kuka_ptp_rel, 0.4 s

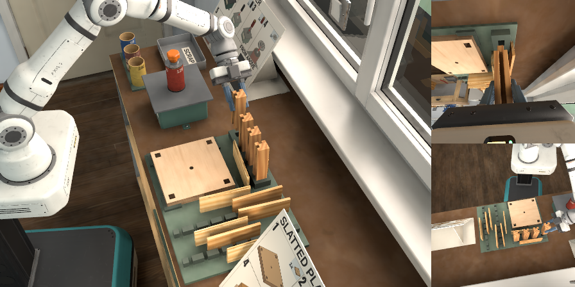R joints -25 45 82 -48 70 123, 671 117 160, 20 -68 -70, 96 29 -1, 31. Torso joints 465. Camera 553 -933 1138, 3 68 -73, 100 -6 -2

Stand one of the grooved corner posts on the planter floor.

PTP_REL {A1 3.33, A2 -8.14, A3 8.16, A4 9.27, A5 -13.24, A6 -19.52}
GRIP(20.2)
